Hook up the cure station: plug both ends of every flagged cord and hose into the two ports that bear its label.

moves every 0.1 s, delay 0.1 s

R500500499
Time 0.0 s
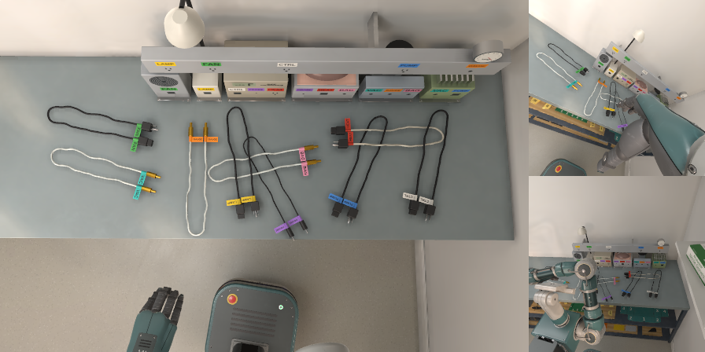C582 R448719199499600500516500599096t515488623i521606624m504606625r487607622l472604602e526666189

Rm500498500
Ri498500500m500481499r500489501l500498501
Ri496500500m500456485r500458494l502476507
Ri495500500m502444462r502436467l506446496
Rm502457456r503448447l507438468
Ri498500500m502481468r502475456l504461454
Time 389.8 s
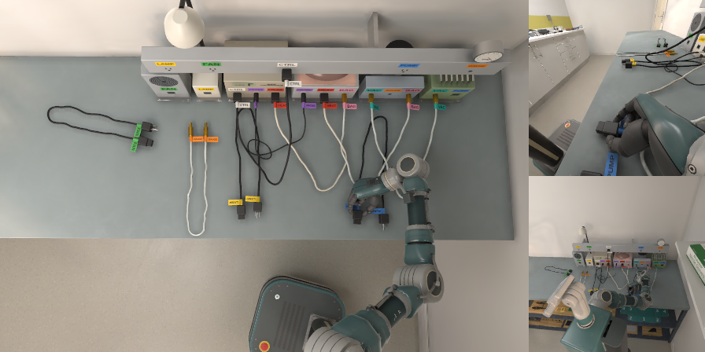C582 R576820262489576436401498515013t515526624i515565626m506544574r490540566l479539560e601767213

Rt504533486i506467484
R499498499i505469485m500500497r500500497l501500497
R499492498500501500500t504532487m500500497r500500497l501501498
R501485496500502500500i505468485m500500497l501501498
R505479491500505499500i505468485m500500497r500500497l500500498
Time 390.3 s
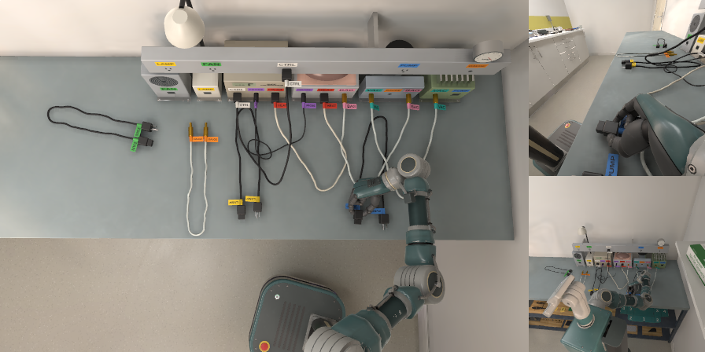C582 R577818262489576436401498516010t515529624i516563625m506544570r490540561l479540556e602767212

R510477486500508499500m500500497l500500498
R510480485499509499500m500500497r500501497l500500498
R508487488499508499500
R503493494m500500497r500501498l500501498
hold
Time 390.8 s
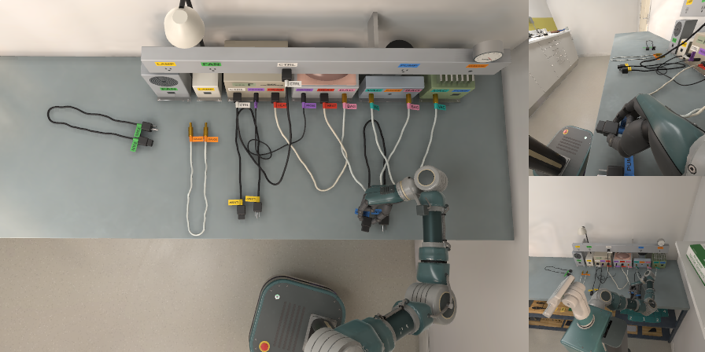C582 R581808256482576438404500528010t515529624i516563625m506544566r490541558l479540553e607765202

Rm500501498r499501499
hold
hold
Rr500501499l500501499 B500499499
B496494493
B488484482
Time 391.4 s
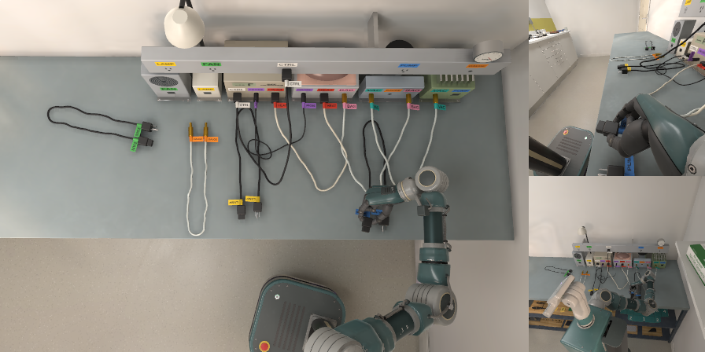C582 R581808256482576438404500528010t515529624i516563625m506545563r490542557l478541551e608765201

B479473470
B474465461
B471463457
B472464458
B477470465
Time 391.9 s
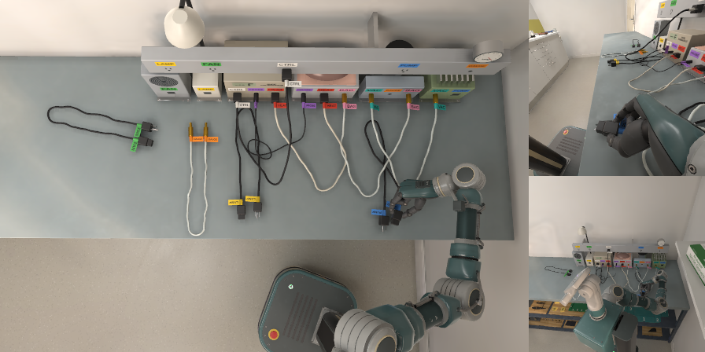C582 R608809262475576440408500539010t515529624i516563625m506545563r490542556l478542551e628765205

B484479475
B492490488
hold
hold
hold
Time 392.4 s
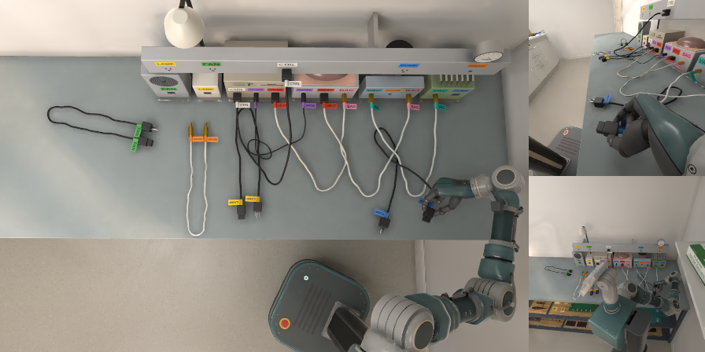C582 R628808263470576443411500546010t515529624i516563625m506545563r490542556l478542551e644765204

R501501500
hold
hold
hold
hold
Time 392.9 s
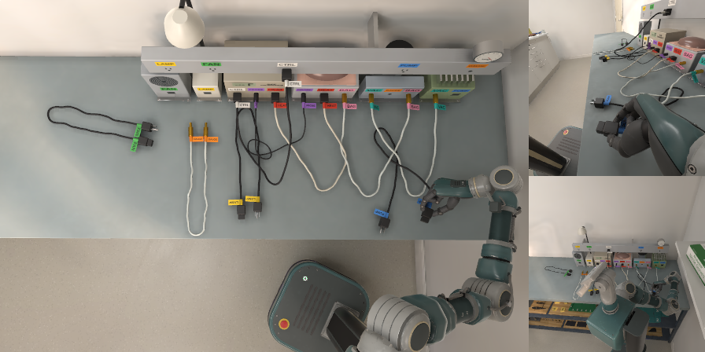C582 R627808263470576442411500546010t515529624i516563625m506545563r490542556l478542551e643765204

Rt506532486r500501500
hold
R499498500500501500500
R502492501500506500500
R505485502500511500500
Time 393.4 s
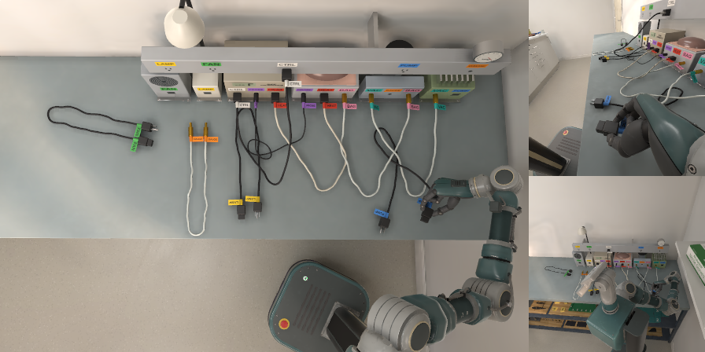C582 R627808264469576443412500547010t516529623i516563625m506545563r490543556l478542551e643765204

R507483502500516500500
R507484503500518500500
R507488503500519500500
R507492504500519500500
R508495503500519499500
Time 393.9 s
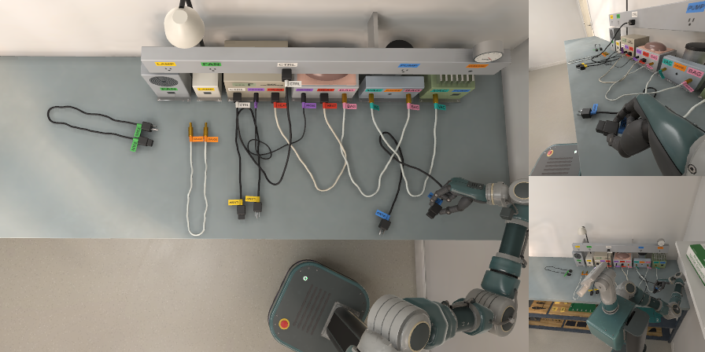C582 R632800266452576456433500574010t516529623i516563625m506545563r490543556l478542551e644764195

R508497503501519499500
R507498503501519500500
R507499503500519500500e491511487
R507498503500519500500e487516489
R506497503500519500500e487515488
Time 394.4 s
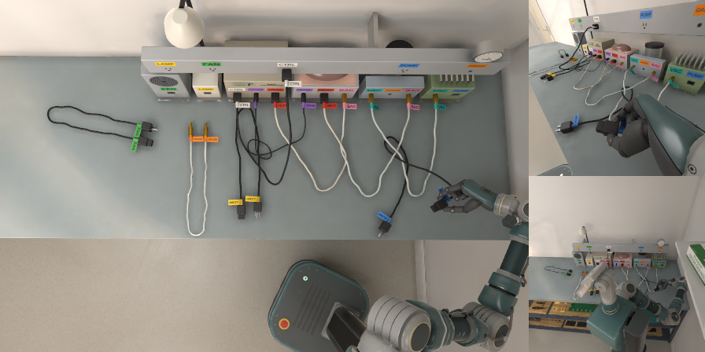C582 R636799269441576474459500591010t516529623i516563625m506545563r490543556l478542551e641767187

R506495503500519499500e485516490
R507493502500519499500e485515490
R506493503501519500500
R506493504501519500500
R507494508500519500500
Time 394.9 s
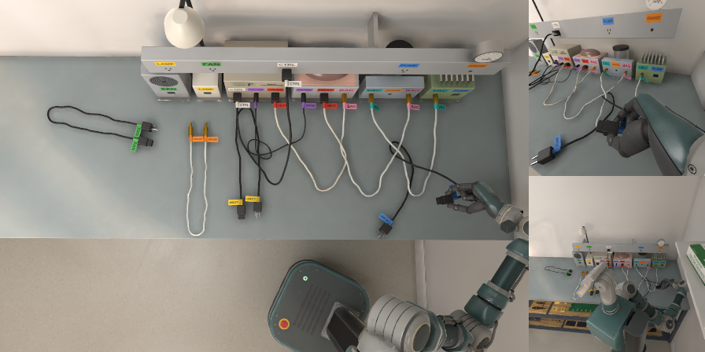C582 R639797272436576496493500600010t516529623i516563625m506545563r490543556l478542551e633775181

R507496511500519499500
R506497515500518499500
R506497517500518500500
R506498518500519500500
R506499517500519500500t503531487
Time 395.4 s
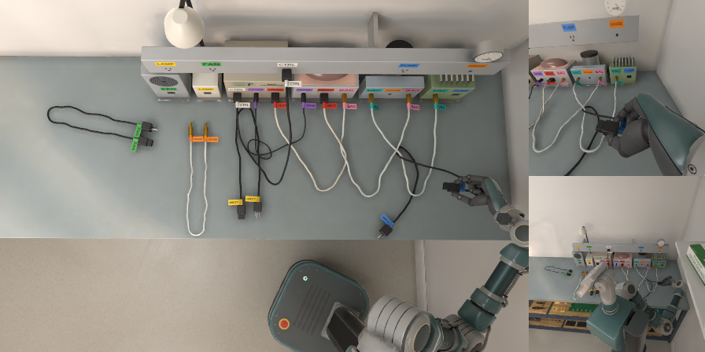C582 R644795280438577518528500596010t517529623i516563625m506545563r490543556l478542551e630777177

R505498517501519500500
R505498517501519499500
R505498518500519499500
R505498518500519500500
R505498518500519500500e491512514
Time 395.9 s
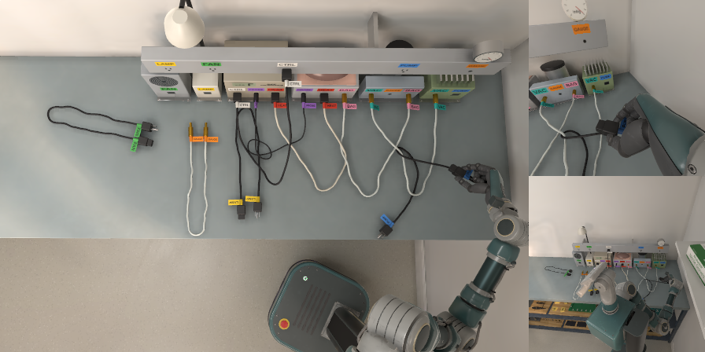C582 R648794290448577538559500581010t517529624i516563625m506545563r490543556l478542551e627781178

R505498518500519500500
R505498518500519499500
R505499518500519499500
R504502520500519500500
R503505523500519500500
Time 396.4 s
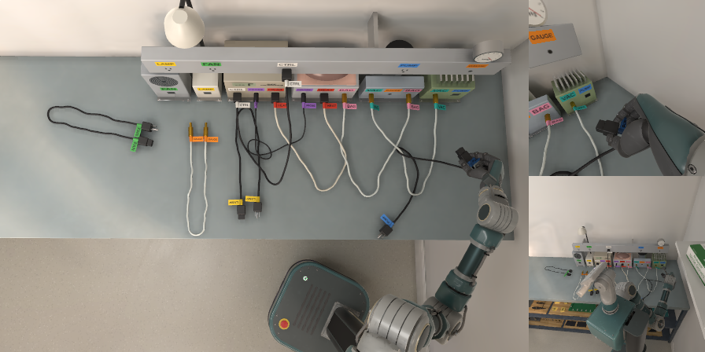C582 R652794301464577554583500555010t517529624i516563625m506545563r490543556l478542551e621787187

R502509526499519499500
R500513529498519499500
R500515531498519499500
R500515531498519499500
R500516531498519500500
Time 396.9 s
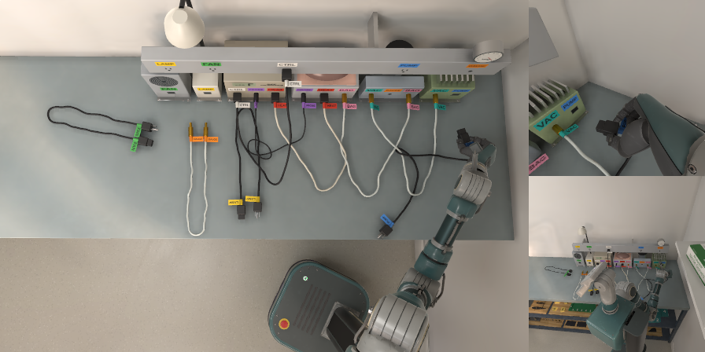C582 R654800317485578561597501523010t517529624i516563625m506545563r490543556l478542551e611794206

R499516532498518500500
R499516538499516500500
R499515542499513500500e489487547
R499512537499508499500e496484539
R500508527
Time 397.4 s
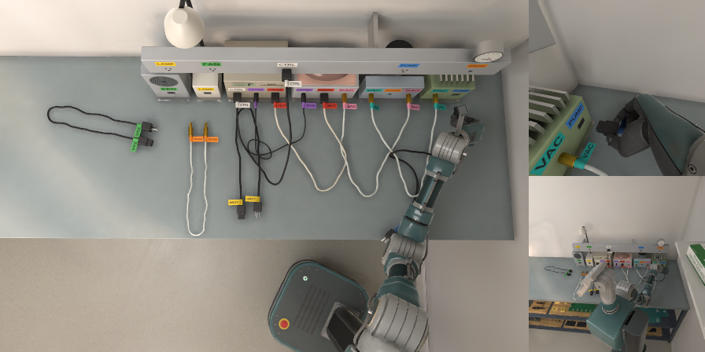C582 R655809337502580561600502495010t517529624i516563625m506545563r490543556l478542551e601792230

R499503514
hold
R499499499t502531487
hold
hold
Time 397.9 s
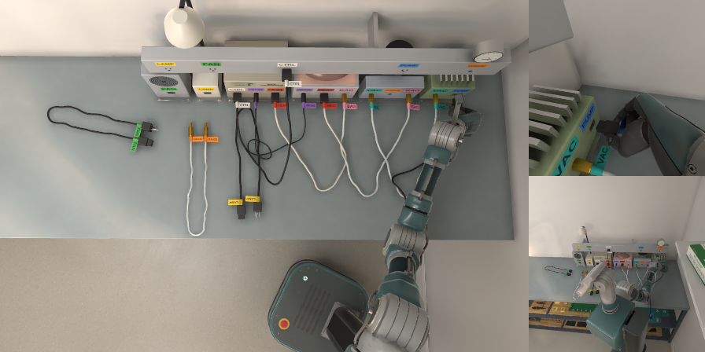C582 R654811343503580560600501494010t517529624i516563625m506545563r490543556l478542551e600789237

hold
hold
hold
hold
hold
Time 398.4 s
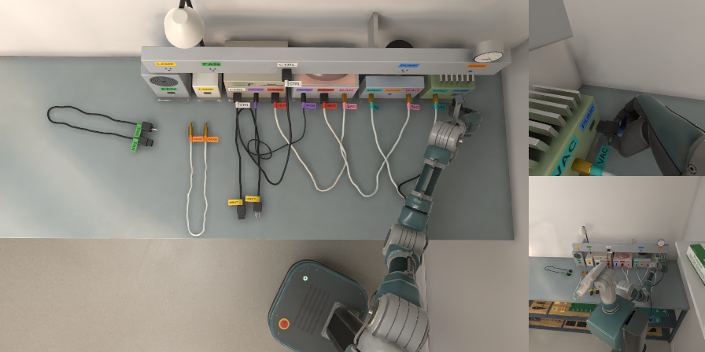C582 R655811343503580560600501494010t516529624i516563625m506545563r490543556l478542551e600789237

hold
hold
hold
hold
hold
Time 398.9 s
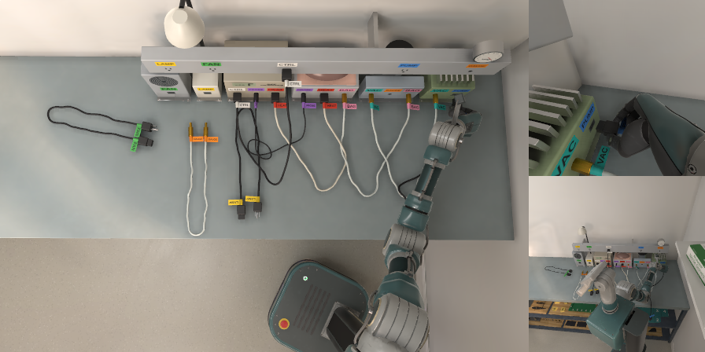C582 R655811343503580560600501494010t516529624i516563625m506545563r490543556l478542551e600789237

hold
R498499503500500499500
R497498507500500498500
R498498506500500498500t501531487
R499498503
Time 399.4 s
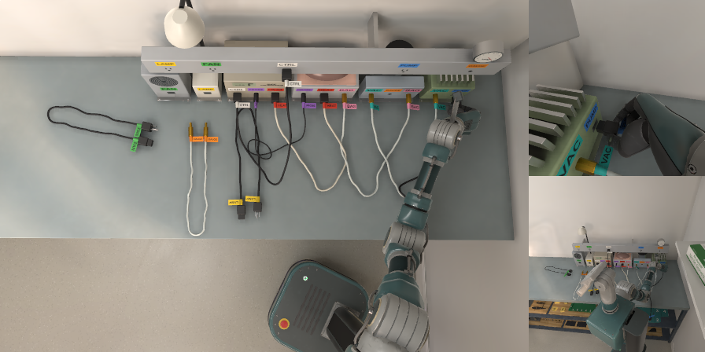C582 R654811345504580560600500493010t516529624i516563625m506545563r490543556l478542551e600788238

R499499502
R499499502
R500499502
R500499502501499500500
hold
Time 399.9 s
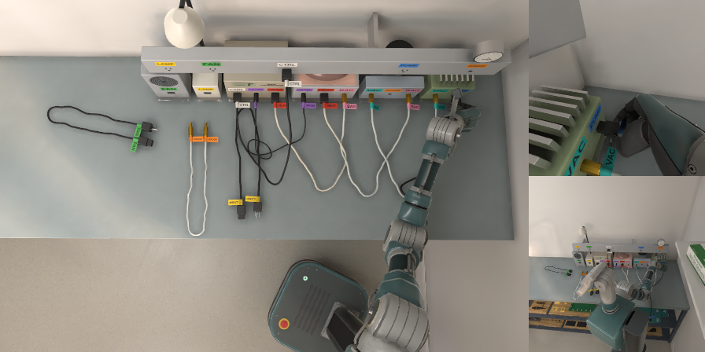C582 R654810347505580560600499494010t515529623i516563625m506545563r490543556l478542551e600788240

hold
hold
hold
hold
hold
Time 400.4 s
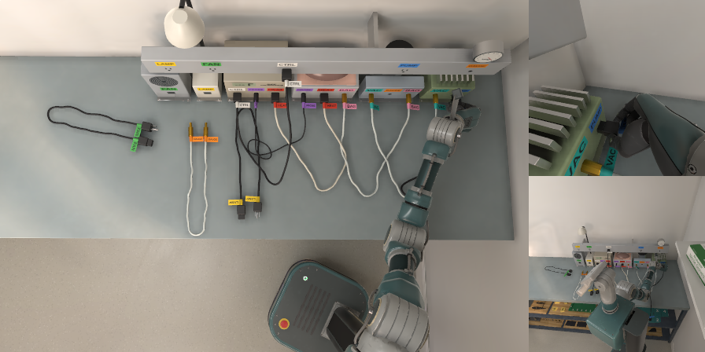C582 R654811347504579561600499494010t515529623i516563625m506545563r490543556l478542551e600787240

R500499498
hold
hold
R499499499
hold
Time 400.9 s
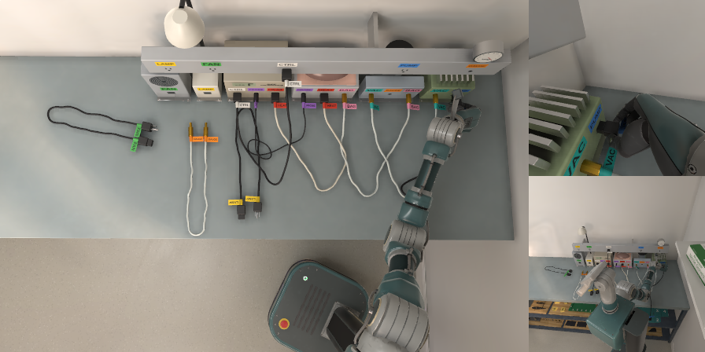C582 R654810347504579561600499494010t515529623i516563625m506545563r490543556l478542551e600788240

hold
hold
hold
hold
hold
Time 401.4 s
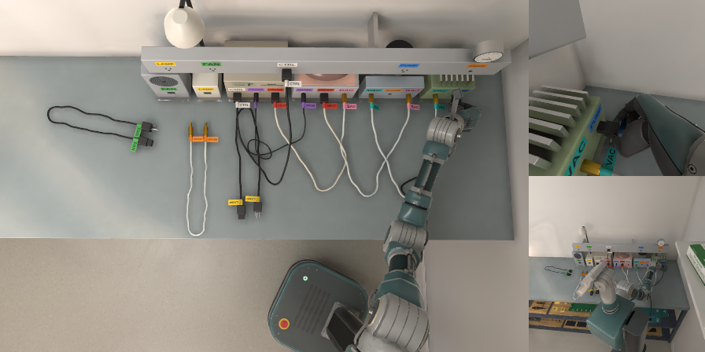C582 R654810347504579561600499494010t515529623i516563625m506545563r490543556l478542551e600788240

hold
hold
hold
R499499497
R499499495
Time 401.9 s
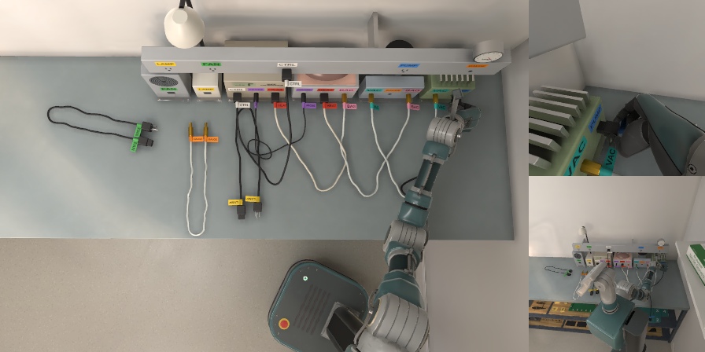C582 R654810347504579561600499494010t515529623i516563625m506545563r490543556l478542551e600788240

R499498495
R500497498
R500498500
R499499502
R499499502
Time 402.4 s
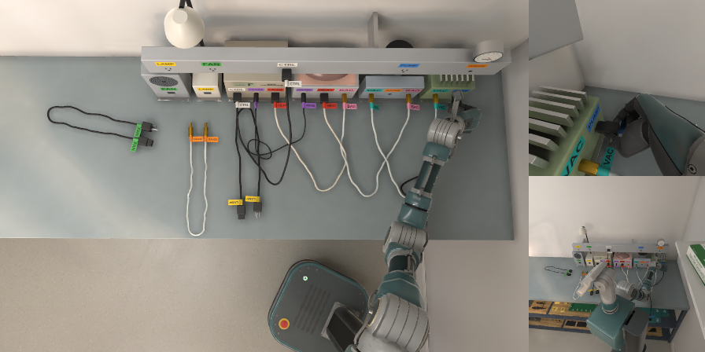C582 R654810346504579561600499494010t515529623i516563625m506545563r490543556l478542551e600788239

R499499502
hold
hold
hold
hold
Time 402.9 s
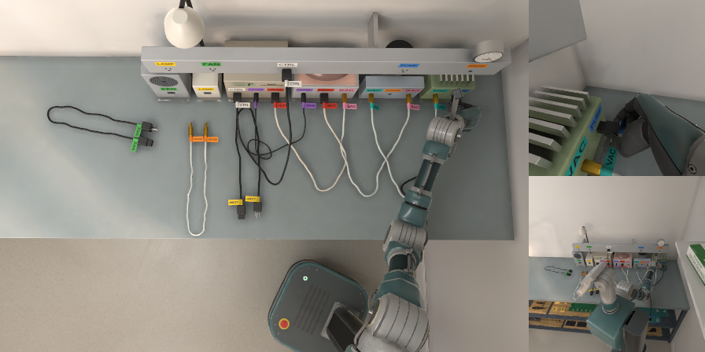C582 R654810347504579561600499494010t515529623i516563625m506545563r490543556l478542551e600788240

R500499499
hold
Rt504531487
hold
hold
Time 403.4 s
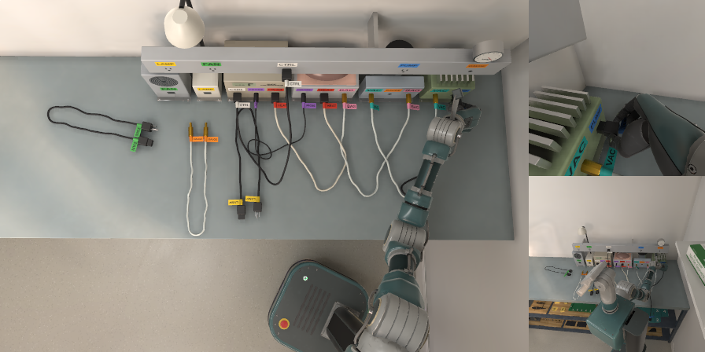C582 R654810347504579561600499494010t515529623i516563625m506545563r490543556l478542551e600788240

hold
hold
R499499497
R499499495
R500499495500501500500
hold
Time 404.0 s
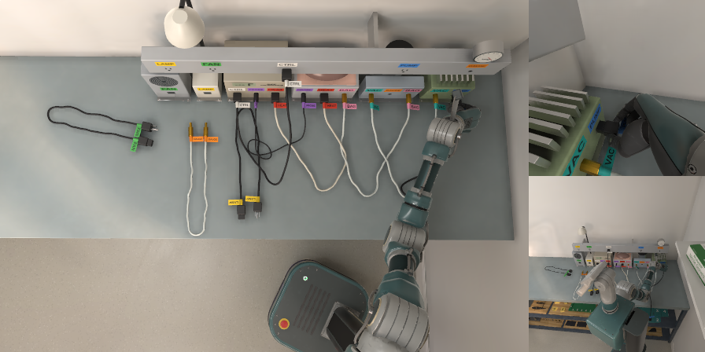C582 R654810346504579561600499494010t516529623i516563625m506545563r490543556l478542551e600788239

R500498500
R500499502
R500499502
R499499502
R499499501501499499500
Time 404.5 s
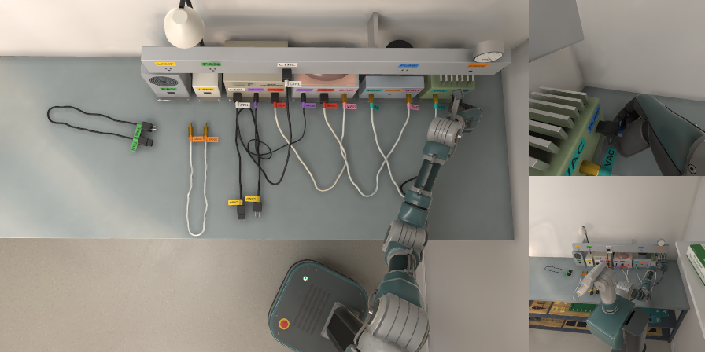C582 R654810346505579561600499493010t516529623i516563625m506545563r490543556l478542551e600788240

hold
hold
R499499500500500500500
hold
R498500497
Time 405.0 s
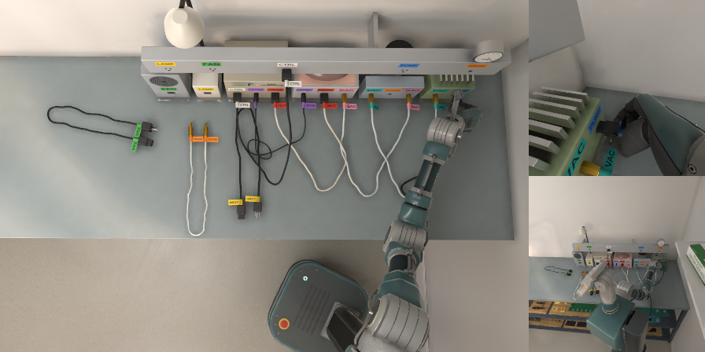C582 R655810346505579561600499494010t515529623i516563625m506545563r490543556l478542551e600788239

R497500495499500500500
R498500493
R499499493
hold
hold
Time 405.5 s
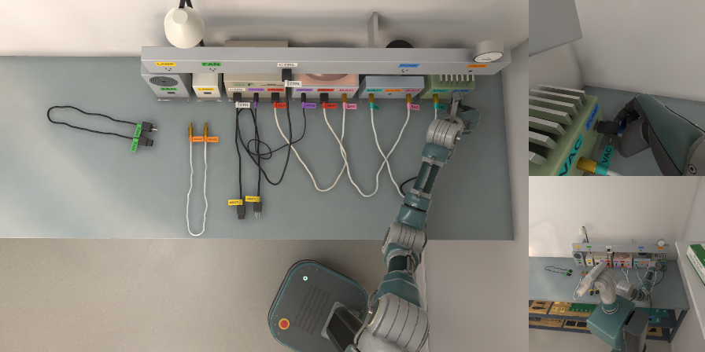C582 R654810344505580560600499494010t516529623i516563625m506545563r490543556l478542551e600789238

hold
R500500501
R501500502
R501499503
R500499503
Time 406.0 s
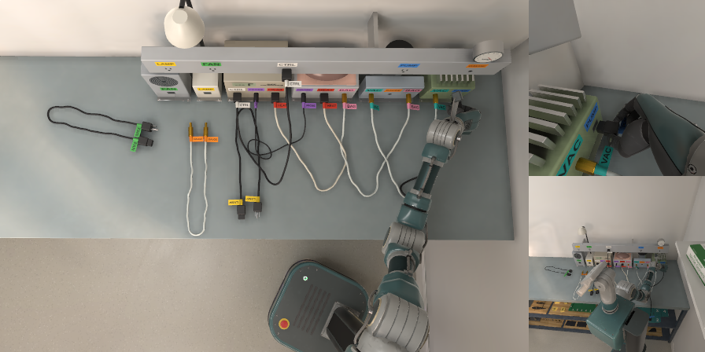C582 R654811345505580560600499494010t516529623i516563625m506545563r490543556l478542551e600788239

R499499502
R499499501
R499499501501500501500
R499499502
R500499501501500500500
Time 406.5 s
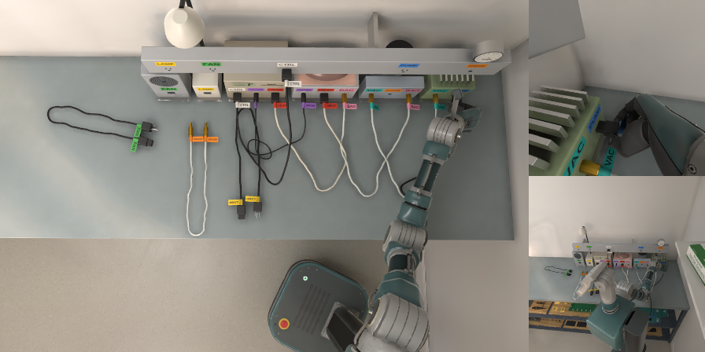C582 R654810346504579561600499494010t516529623i516563625m506545563r490543556l478542551e600788240

hold
hold
hold
R499500500503500500500
R499501502505499500500
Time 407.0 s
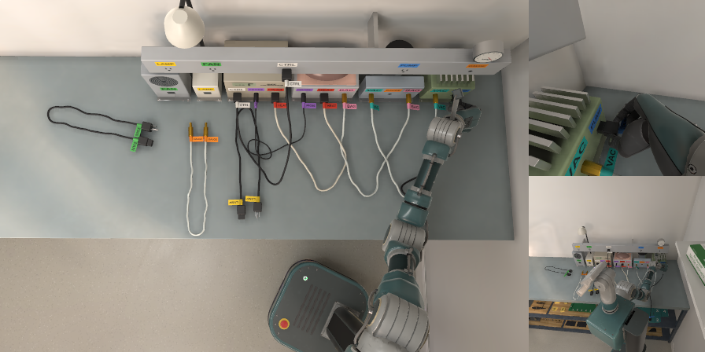C582 R654810347504579561600499494010t516529623i516563625m506545563r490543556l478542551e600788240

R498501504504499500500
R497500507503499500500
R496500509
R495500509
R496499506
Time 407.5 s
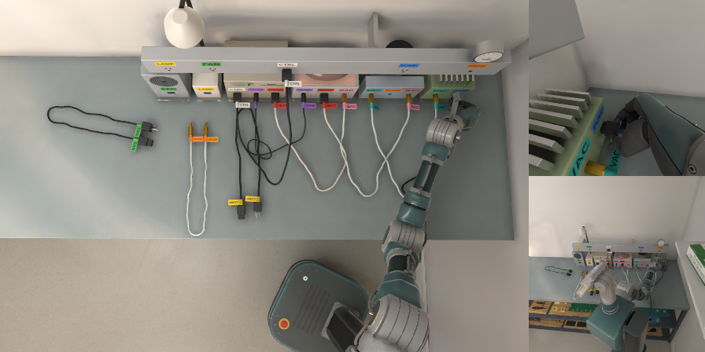C582 R654811349504576565600500495010t515529623i515564625m506545563r490543556l478542551e599788240

hold
hold
R499500501t504530488
R501500499t503522492i504475490
R501500499t501508498i501491498
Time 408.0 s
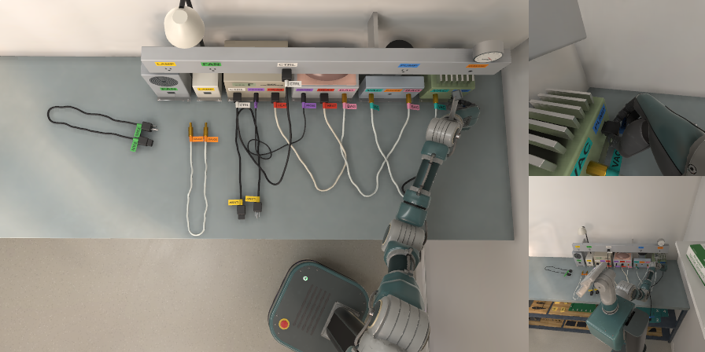C582 R654811349504575565600500495010t514529623i515564625m506545563r490543556l478542551e599788240

Rt499500500i500501500
Rt500499500i500502500
R498500500t500499500i500502500
Rt500498500i500502500
R499499498t500494500i500505500m500500502r500499501l500499501
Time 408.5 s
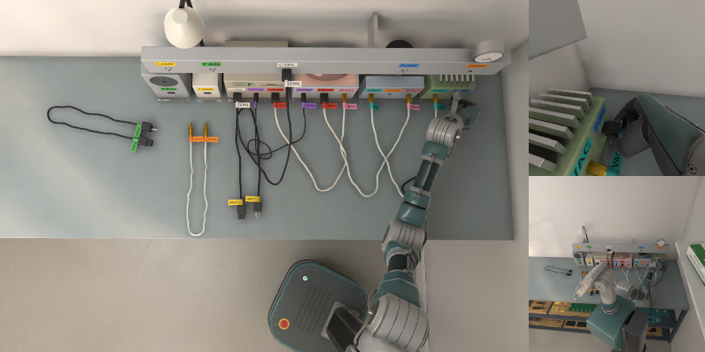C582 R654811349503575566600500495013t514527624i515567625m506545563r490543556l478542551e599788240

Rt501493500i500508500m500501504r500500503
Ri500506500m500498507r500499504l501498505
Rt501497501i500503500m500498508r500497504l501499503
R499499499500500499500m500499506r500498506l501498506
R499499500497498494500m500500504e506498501
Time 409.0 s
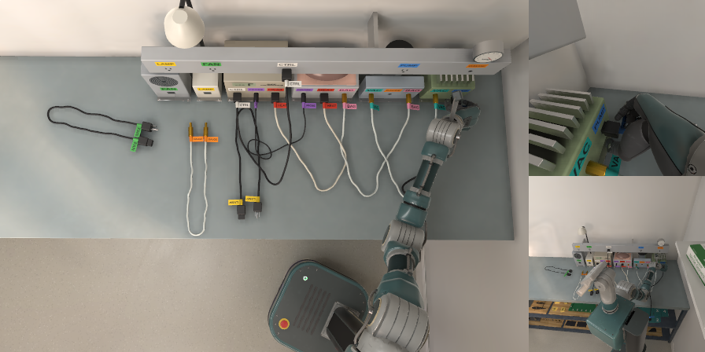C582 R654811349503575566600500495023t515520624i515574625m506543570r490542560l478540554e599788240

R498499500494497489500r500500504l500499504
R498498499493496486500
R497498499493496485500r500500502
R497499499493496485500r500500501
R497500499493497485500
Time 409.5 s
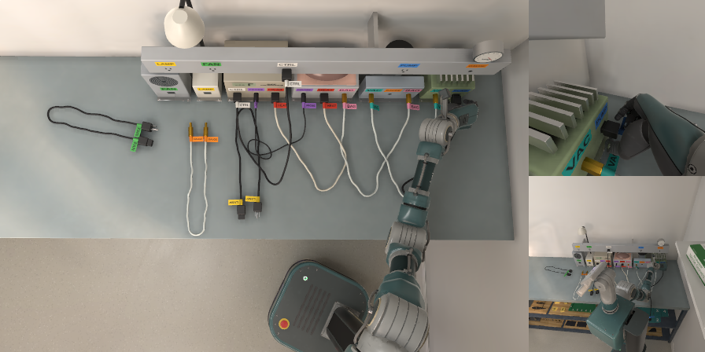C582 R654811349515580559598480502024t515520625i515574625m506543574r490540565l478539559e601788239

R498500499494497485500
R497500498494498485500
R497501494494498485500
R497501491495498484500t499503500i500497500e506501493
R497501489496499485500t499505500i500495500e507501492
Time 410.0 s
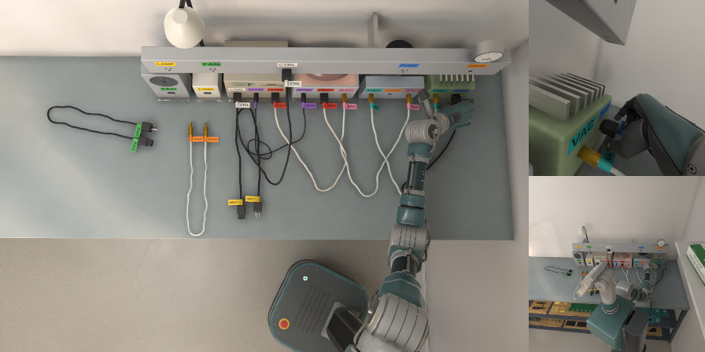C582 R654811348535579550588454510022t516521625i515574625m506543574r490540566l478539559e603788237

R498500489497499487500i500495500e504501493
R498500493t500504500i500495500e501501497
R499499497500500498500t500504499i500496499
Rt501513497i502487497m500500498r500500498l501501499
Rt500501500i500498500m500500501r499500500l501500500
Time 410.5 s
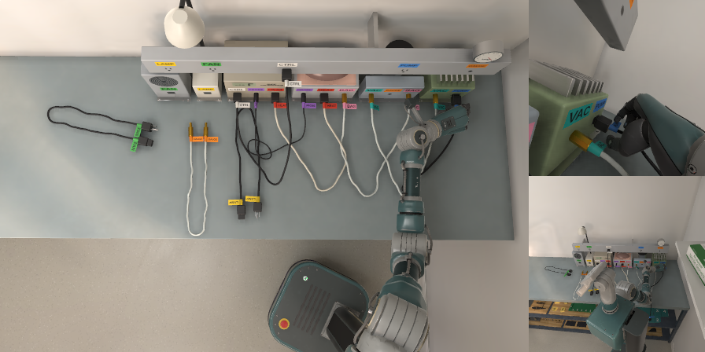C582 R653811344548574547579440514013t515527624i515568625m506543574r490540566l478539559e605789233

R499499500500500500500t501506499i501494499m500500499r500500499l500500499
Rt500496501i499504501m500500502r500500501l500500501
Rt499501501i499498501
Rt499501501
hold
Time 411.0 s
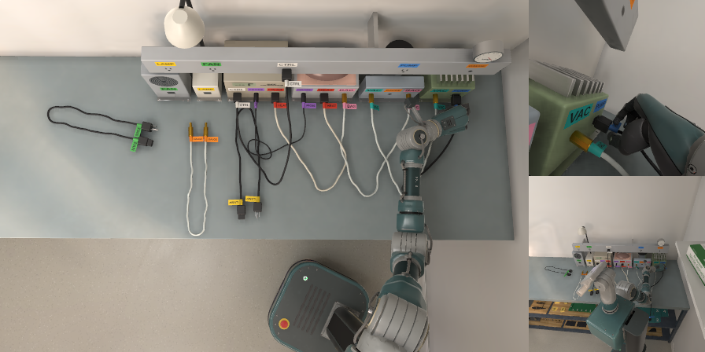C582 R653811344548574547579440514006t515532624i515563625m506543574r490540566l479539559e604789233

Rt500505500i501494500
Rt500505500i501494500
Ri501494500
Rt500501499i500497499
R500500499t501512496i502486495m500500498r500500499l500500499
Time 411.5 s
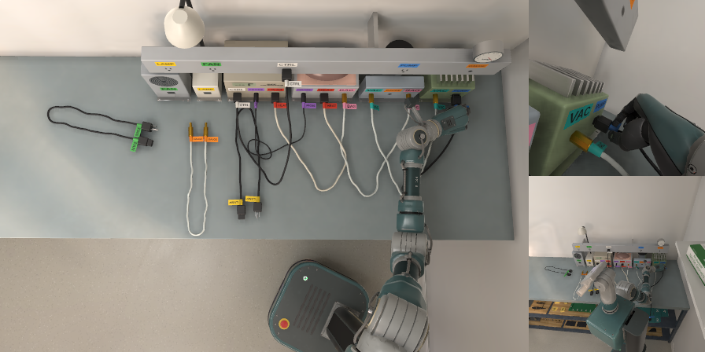C582 R653811344548574547579440514000t515536625i516559626m506543575r490540566l479539560e604789233

Rt503524490i505476489m500500497r500500497l500500497
Rt504531486i506470485l501500497
R498499502t502523491i504478490m500500497r500500497
R497499506t501514495i502486494m500500497r500500497l501501498
R497500509i503485494m500500497l501501498
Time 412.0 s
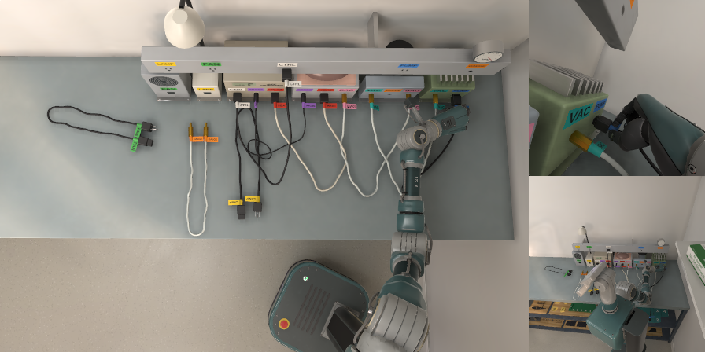C582 R653811344548574547579440514000t515537624i516556625m506543572r490540563l479539557e604789234

R496500511t502518493i503482492m500500497r500500497l500500498
R495501512t504521492i504479491m500500497r500500497l500500498
R494501514t504523490i505476489m500500497l500500498
R493501515t505526488i506473487m500500497r500501497l500501498
R493501516t505529486i506471485m500500497l500501498
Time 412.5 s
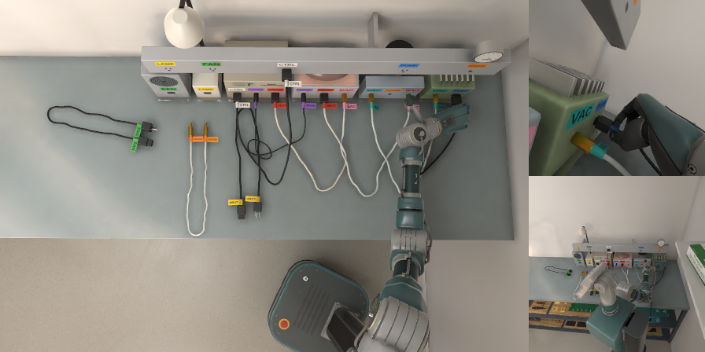C582 R654812345550574545579440512000t514538624i516557625m506544567r490540559l479540553e603788237

R493501516m500500497
R492502516m500501498r499501499l500501499
R492504514
R493503513
R498500508t504526487m500501499r500502499
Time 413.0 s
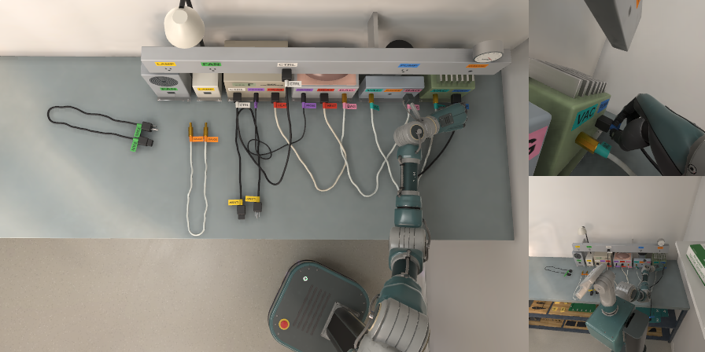C582 R653812346551574545579439511000t514540623i516559626m507545563r490542557l478542551e602787239

R502497503
R503496500
R501497498
R499497499
hold
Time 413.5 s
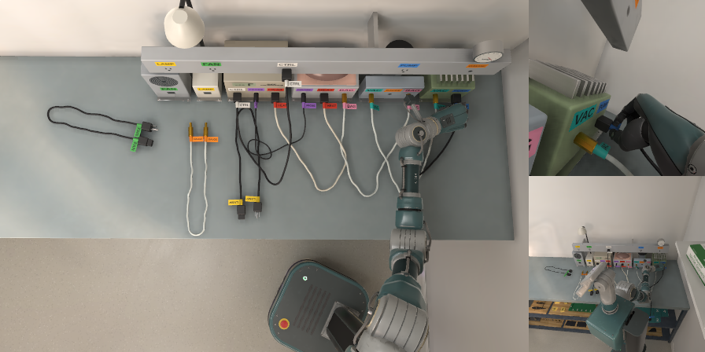C582 R653811346549574546579440513000t515539623i516558626m507545562r490543556l478542551e603789236

hold
Rt502515495i503484494
Rt500501500i500501500
Rt500499500
Rt500499499i500502500
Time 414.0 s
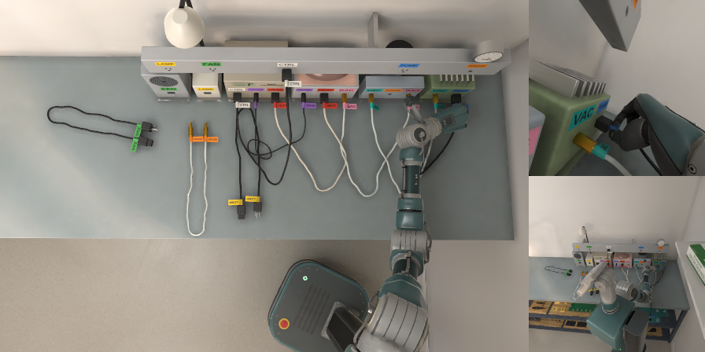C582 R653811345548574547579440514000t515537624i516557626m507545562r490543556l478542551e604789235

Rt500499499i500502500
Rt500499499i499503500
Rt500492500i499509500m500499504r500498504l501498502
Rt500491501i499510500m500500505r500499503l501498503
Rt500493501i500505500m500499504r500498507l500498506
